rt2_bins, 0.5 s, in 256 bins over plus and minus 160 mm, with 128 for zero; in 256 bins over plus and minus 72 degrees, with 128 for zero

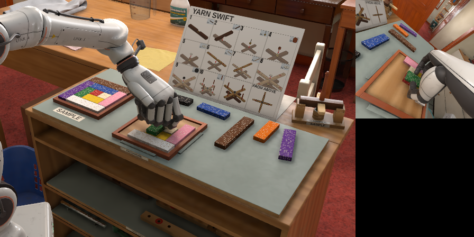R 524 239 900, 2 -3 -100, 67 -74 3, 15, tips 24 40 155, 25 90 157, 9 62 95, -14 57 85, -30 57 77. Base. Camera 287 -770 1563, 24 82 -52, 96 -27 1

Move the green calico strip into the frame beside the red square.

0 111 149 145 128 128 127 254 127 130 127 128 126 127 128 129 125 127 129 125 127 129 126 128 128 128
